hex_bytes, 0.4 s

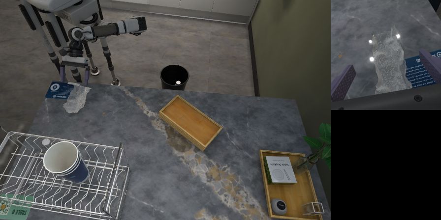R -422 840 704, -10 70 -71, -99 0 14, 110. Base. Camera 1704, 3 84 54, 100 -4 0

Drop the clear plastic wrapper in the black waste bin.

6D8822A78800800800000800800800
